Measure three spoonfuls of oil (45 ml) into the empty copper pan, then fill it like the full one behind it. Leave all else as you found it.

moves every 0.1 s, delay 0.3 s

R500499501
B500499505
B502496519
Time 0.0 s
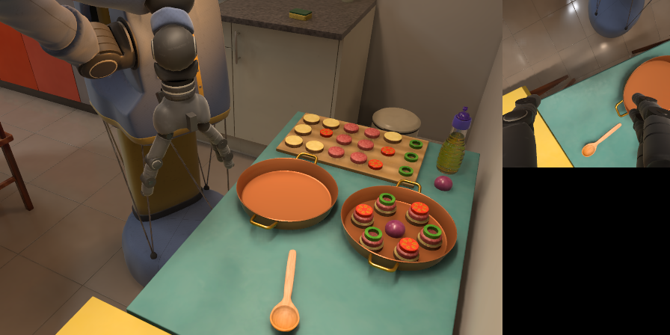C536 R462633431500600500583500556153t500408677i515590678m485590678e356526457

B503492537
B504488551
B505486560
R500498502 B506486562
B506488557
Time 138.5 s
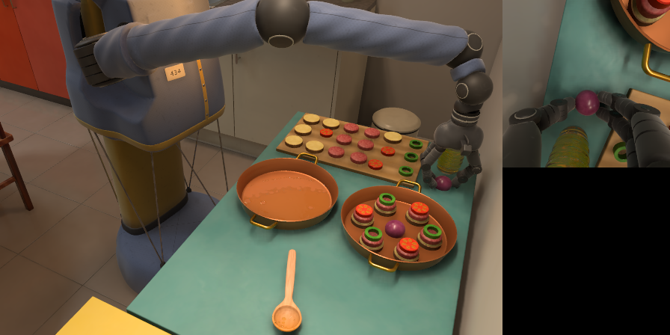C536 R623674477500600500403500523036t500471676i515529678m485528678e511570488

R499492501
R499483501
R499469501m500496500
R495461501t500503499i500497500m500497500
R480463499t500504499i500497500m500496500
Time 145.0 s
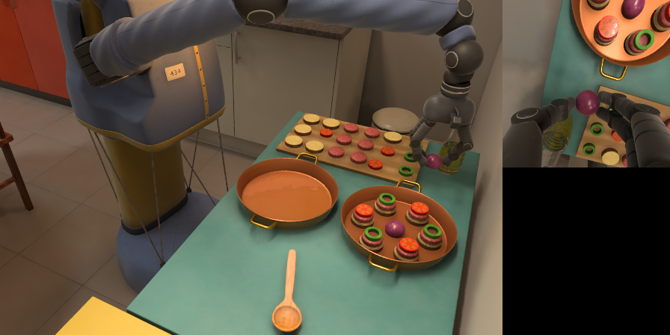C536 R609655476501600500403501524035t500471677i515529678m485528678e497553477

R445499495e458491467
R445499495e458494468
R445500494e459496470
R446500494e458497472
R446500495e457498474
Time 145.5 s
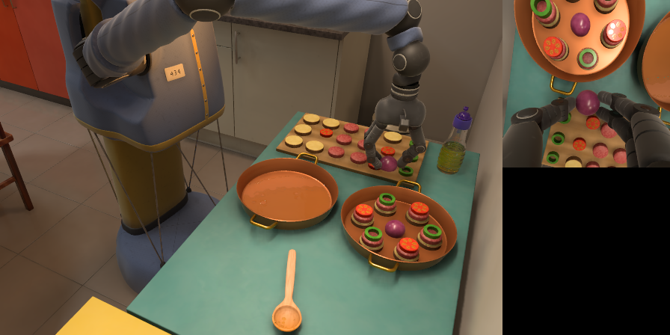C536 R579655472501600499403501523035t500471677i515529678m485528678e471545454

R445500495
R445499494
R445499494
R446500494e455501481
R449503495e457502484
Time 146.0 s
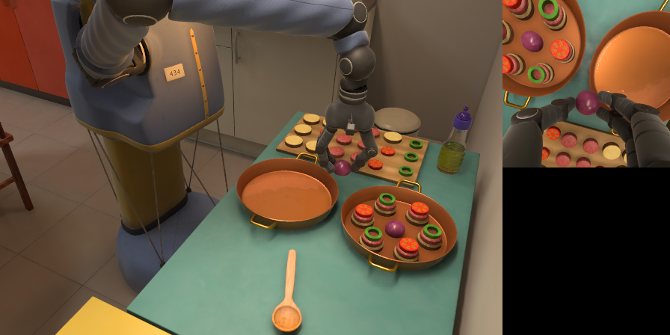C536 R549655468501600500403501524035t500471677i515529678m485528678e446542438

R454507496
R470518497
R486528499
R496529501
R500522501
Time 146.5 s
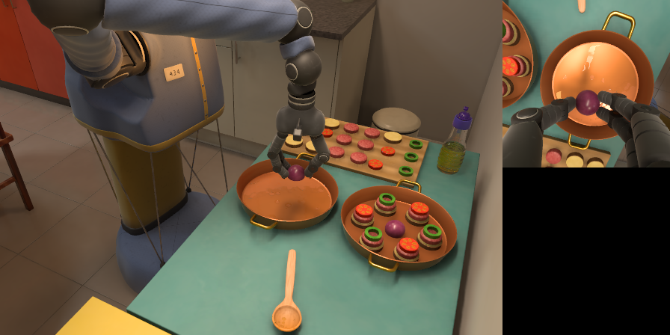C536 R521657465501600500403501523035t500471677i515529678m485528678e421543428

R500515501e504508496
R499511501
R499505502
R500501502
hold
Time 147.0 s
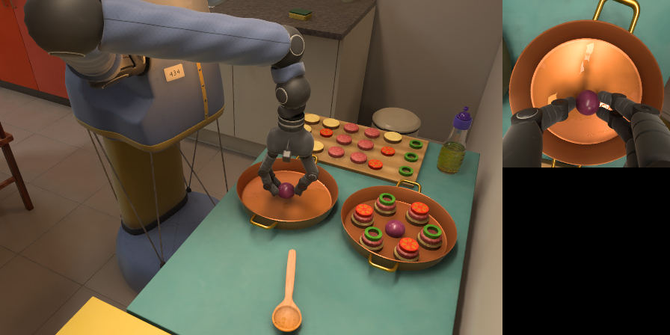C536 R518670464500600500403500524035t500471677i515529678m485528678e422550424

hold
hold
hold
hold
R500498501
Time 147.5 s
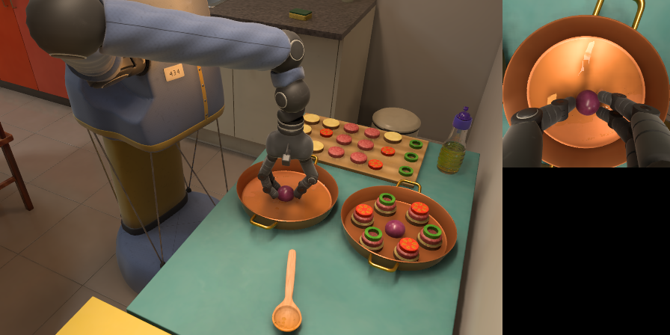C536 R517672465500600500403500524035t500471677i515529678m485528678e423551424

hold
hold
hold
R500499501
R500500501
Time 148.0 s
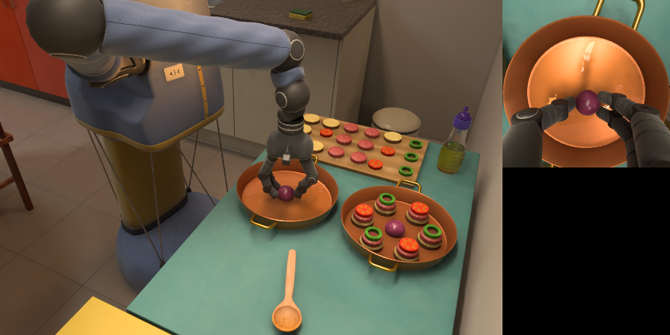C536 R517672464500600500403500524035t500471677i515529678m485528678e423550424

R500501501
R500502501
R500502502
R500501502
R500501501
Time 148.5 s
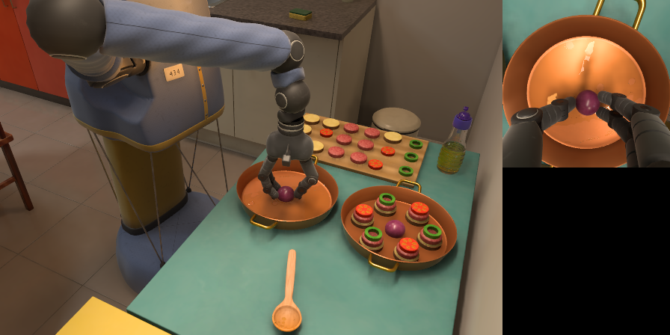C536 R518672464500600500403500524035t500471677i515529678m485528678e423551424

R500502501
R500499501
hold
R500499501
hold
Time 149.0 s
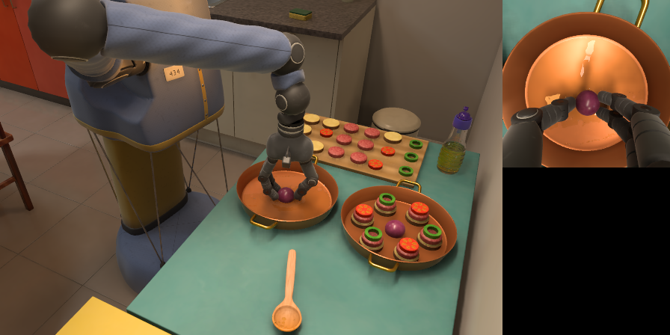C536 R518673464500600500403500524035t500472677i515529678m485528678e423552423

hold
hold
Rt500504499i500496499
Rt500502500i500498500m500498500
Rt500499500i500501500m500501500
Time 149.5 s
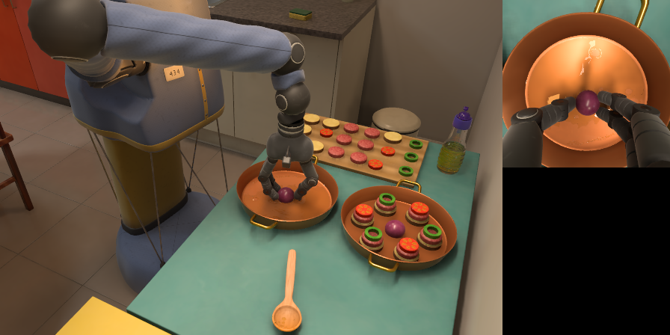C536 R518673464500600500403500524035t500472677i515529678m485528678e423552423

Rt500498500i500502500m500502500
Rt500497500i500503500m500503500
Rt500497500i500504500m500504500
Rt500497500
Ri500501500m500501500
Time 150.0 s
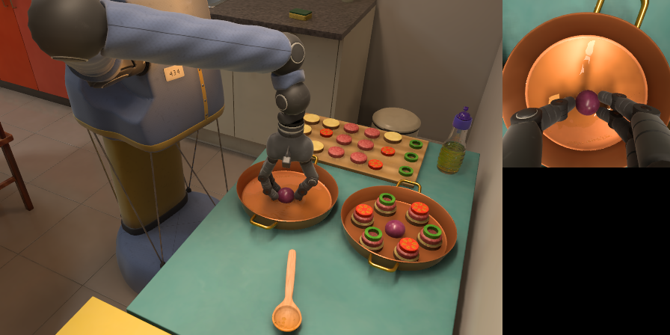C536 R518673464500600500403500524037t500470677i515530678m485529678e423552423

hold
Rt500499500
hold
hold
R500498501
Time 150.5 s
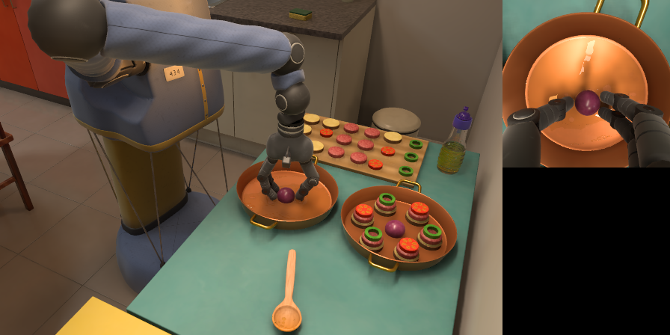C536 R518673464500600500403500524044t500467677i515533678m485533678e423552423

R500493501
R500485502
R500472502499501499500
R500463505499503499500
R503463519500505500500e500481511
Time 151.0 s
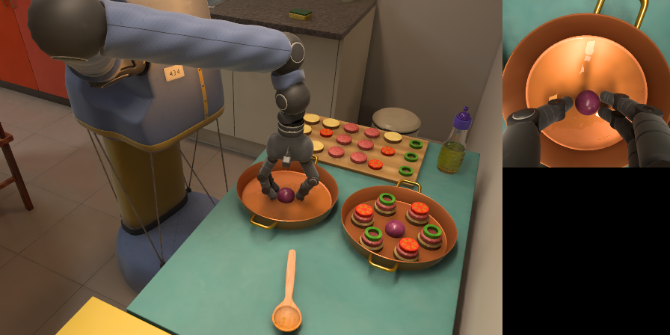C536 R518672464500600500403500524044t500466677i515533678m485533678e423551423

R506469533500506501500e511481515
R509481544500506501500e521487514
R511491550500506500500e527492513
R511495551500507500500e530494514
R510496552501507500500e530496515
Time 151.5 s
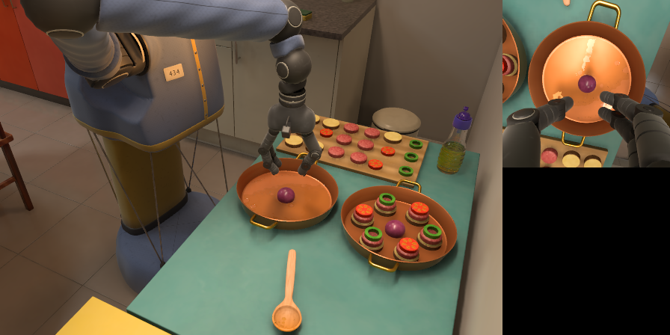C536 R519656472501600500405501530044t500466677i515533678m485533678e422542429

R510497552501506500500e531497515
R511498552501506500500e533497517
R511500552501507500500e534498518
R510501552501507500500e534500519
R510502552501507500500e535501521
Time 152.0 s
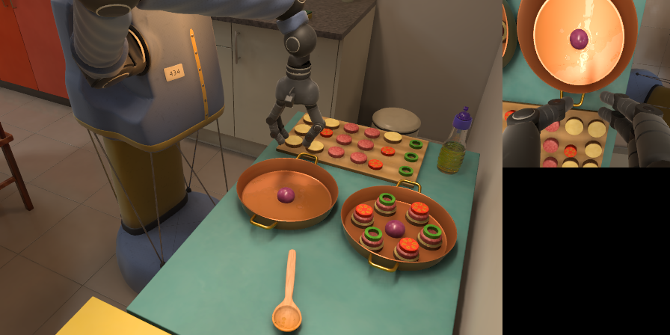C536 R525653499501600499409501542044t500466677i515533678m485533678e439537438

R510503551500507500500
R511503551500507499500
R510505549501507499500
R508512538501506500500
R505519525501505500500e523512510
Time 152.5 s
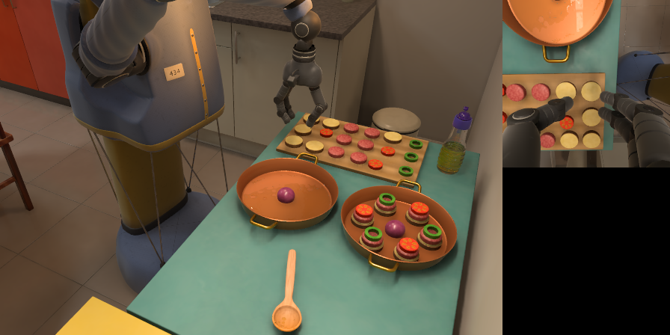C536 R531654527500600499416501554044t500466677i515533678m485533678e459535452

R502518512501503500500
R500513503
R499507501
hold
hold
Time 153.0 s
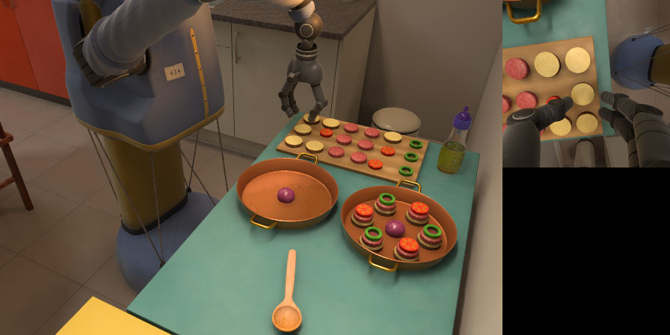C536 R534661544500600499422500562044t500466677i515533678m485533678e474539461

hold
hold
hold
Rt500499500i500501500m500501500
Rt500491500i500508500m500508500
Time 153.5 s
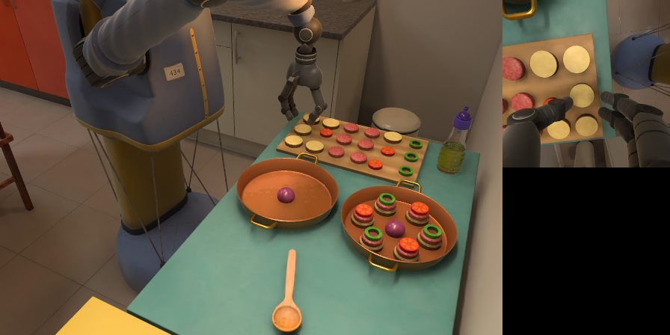C536 R534663544500600500422500562044t500466677i515533678m485533678e475541460

hold
hold
Rm500503500
hold
hold
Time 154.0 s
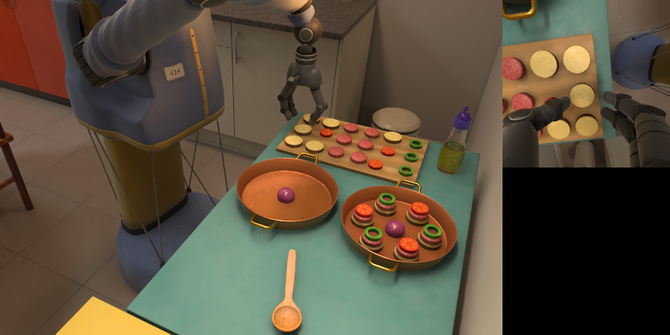C536 R534663544500600500422500562057t500459677i515538678m485538678e475541460

hold
R502503499
R503507496
R503511496
R502513498
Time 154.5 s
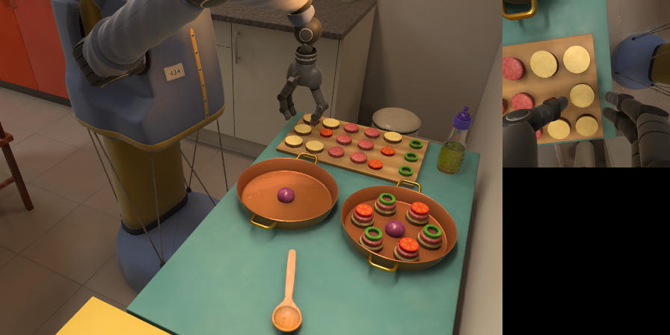C536 R534663544500600500422500562061t500457677i515541678m485541678e475541460

R501512500
R500507501
R500503502
hold
R499499501
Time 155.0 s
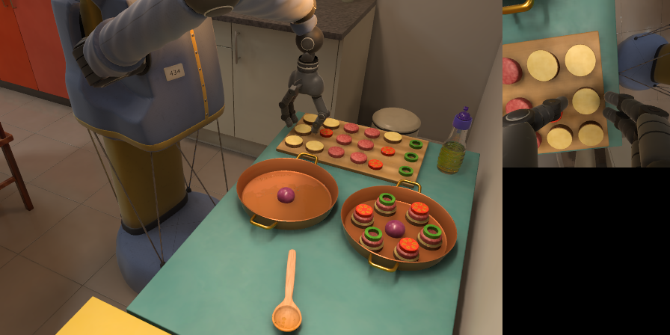C536 R536669542500600500421500562061t500457677i515541678m485541678e477545459

hold
hold
hold
hold
R500501501
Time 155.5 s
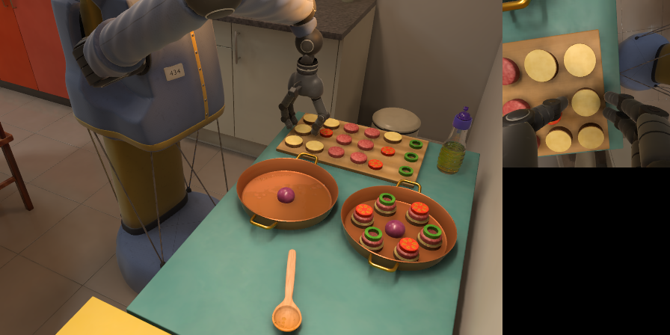C536 R535670542500600500422500562061t500457677i515541678m485541678e477545459

R500502501
R500502502
R500502502
R500499501
hold
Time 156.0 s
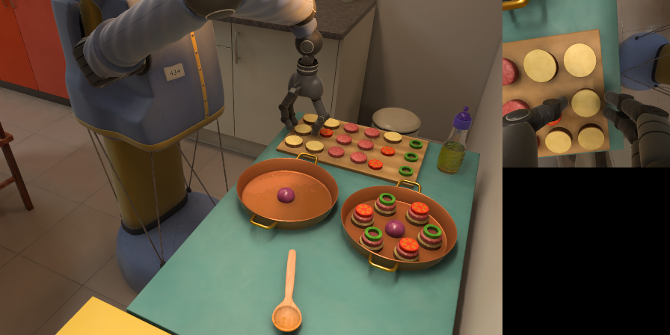C536 R535671542500600500422500562061t500457677i515541678m485541678e478546459

hold
hold
hold
hold
hold
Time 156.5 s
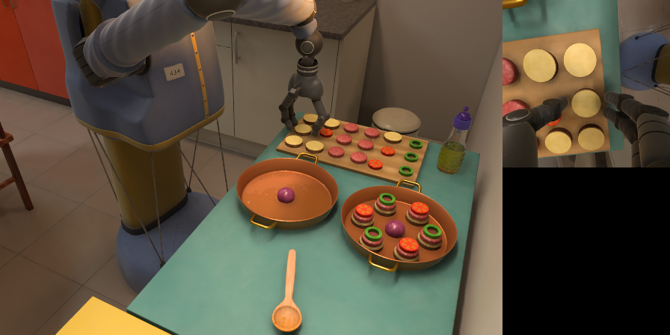C536 R535671542500600500421500562061t500457677i515541678m485541678e478546459

Rt500505500i500495500m500495500
hold
Rt500505500i500495500m500495500
Rt500506500i500495500m500495500
Rt500506500i500499500m500495500
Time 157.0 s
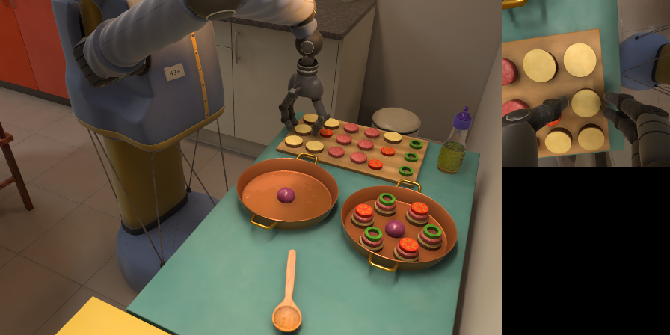C536 R535671542500600500422500562057t500460677i515538678m485539678e478546459

Rt500506500m500495500
Rt500502499i500497499m500498499
Rt500505498i500495499m500495499
Rt500506498i500494499m500493498
Rt500508498i500494499m500492498
